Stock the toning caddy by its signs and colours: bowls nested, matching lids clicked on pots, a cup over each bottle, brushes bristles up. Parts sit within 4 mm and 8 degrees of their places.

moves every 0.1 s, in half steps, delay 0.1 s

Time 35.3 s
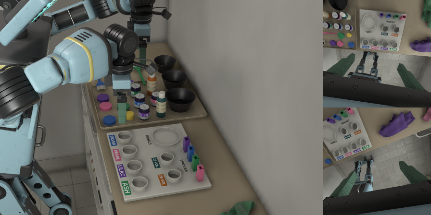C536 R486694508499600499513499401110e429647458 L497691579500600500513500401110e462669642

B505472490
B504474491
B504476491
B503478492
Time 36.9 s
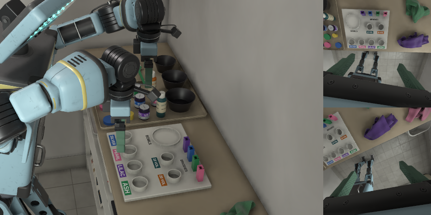C536 R488694480499600499507499400110e429647432 L503691551500600500507500400110e472669613

R514500476500510500500 L507512519500498500473e499498523
R529500449500520500500 L514524543e498498549
R529500428500528500500 L521540567500496500500e495496573
R519500410500534500500 L524554579500494500500e487490585
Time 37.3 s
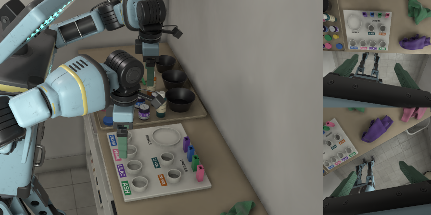C536 R492694472499600500497500400110e428648430 L505694556500600500508500400086e472669618

R498498402500538500500 L524558583500494500500e481492586
R478500404500538500500 L526560584500494500500e487510578
R470500422500530500500 L526560584500494500500e491526571
R472500445498520499500 L526562584500494500500e491534568
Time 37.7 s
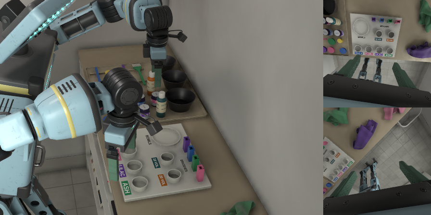C536 R490694452499600501470500405110e423654423 L510707574500600500513500401083e469669635

R482500473497510501500 L527562585500494500500e490536563
L527562585500494500500
L527562585500494500500
L526560584500494500500
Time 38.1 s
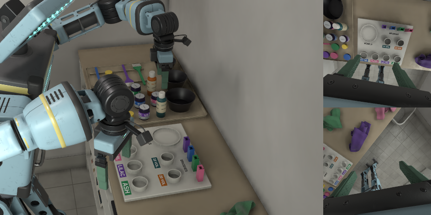C536 R487694447499600500464499407110e418658419 L516721593500600499518499402083e467677650

L526560584500494500500
L526560584502494501500
L527560583502492501500e483526537
L527560583500492500500e482528534
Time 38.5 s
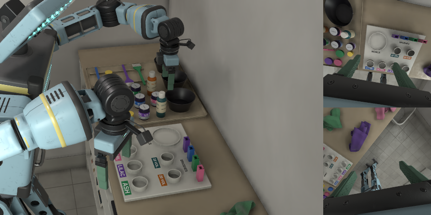C536 R487694447499600499464499407110e418658419 L522736614499600500523500403083e463686662

L526560584501494498500e483538532
L526558584501494498500
L526564584500494500500
L527560583500494500500
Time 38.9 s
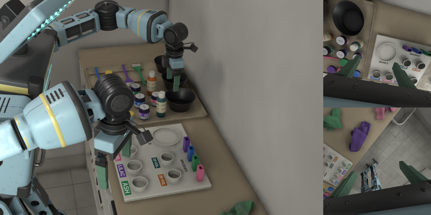C536 R487694447499600499464499407110e418658419 L527747630500600500527500404083e460693667

L527560583500494500500
L526562584501494498500
L526562584501494498500
L526560584500494500500e506524494
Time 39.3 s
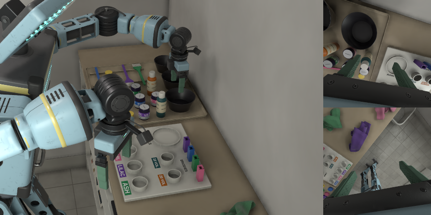C536 R487694447499600499464499407110e418658419 L533761648500600500531500405083e459700669

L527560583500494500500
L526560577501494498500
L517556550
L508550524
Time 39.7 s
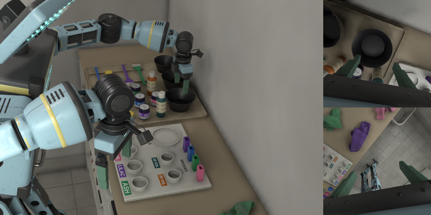C536 R487694447499600499464499407110e418658419 L538774665500600500535500406083e461706666

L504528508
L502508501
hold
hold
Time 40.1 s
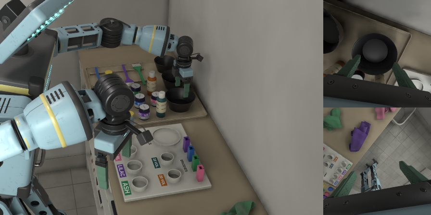C536 R487694447499600499464499407110e418658419 L538779667500600500535500406083e463710664

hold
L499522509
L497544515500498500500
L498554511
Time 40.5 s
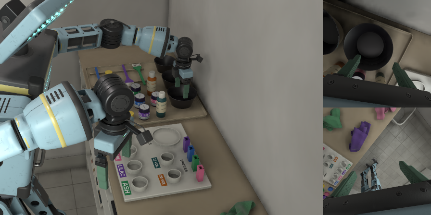C536 R487694447499600499464499407110e418658419 L538782668500600500535500406083e463711664

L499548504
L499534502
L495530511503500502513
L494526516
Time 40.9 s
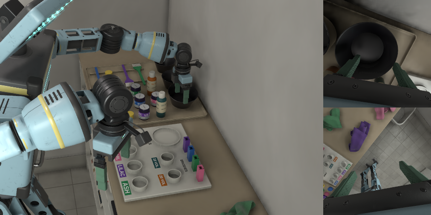C536 R486694446499600500464499407110e418658419 L539788667502600498535497406086e463715662

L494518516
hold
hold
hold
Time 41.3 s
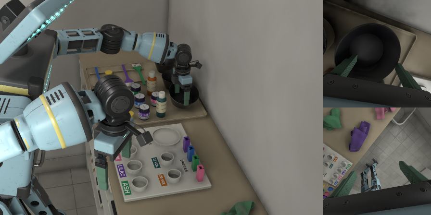C536 R487694447499600500464499407110e419658419 L539789667503600497535496406099e463716662

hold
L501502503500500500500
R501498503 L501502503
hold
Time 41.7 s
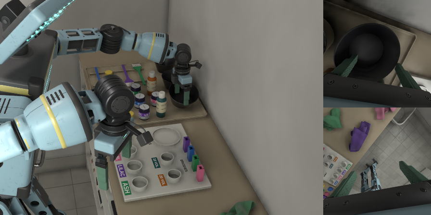C536 R487694447499600500464499407110e419659419 L539789667504600495535494406097e463716663

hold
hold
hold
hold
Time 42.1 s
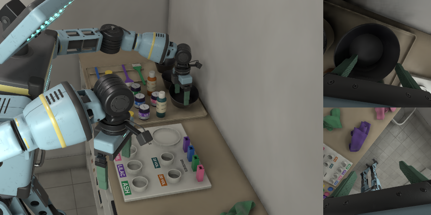C536 R487694447499600500464499407110e418659419 L539789667503600496535495406097e463716663

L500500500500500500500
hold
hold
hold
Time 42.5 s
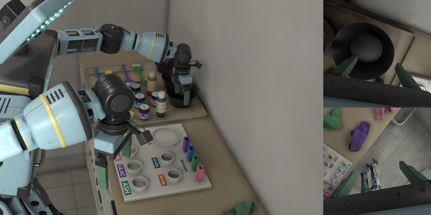C536 R487694447499600499464499407110e418659419 L539789667503600496535495406097e463716663

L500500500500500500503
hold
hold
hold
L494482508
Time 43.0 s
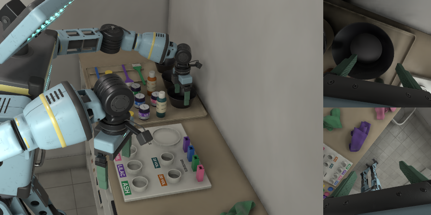C536 R487694447499600499464499407110e418659419 L539789667503600496535495406100e463716663

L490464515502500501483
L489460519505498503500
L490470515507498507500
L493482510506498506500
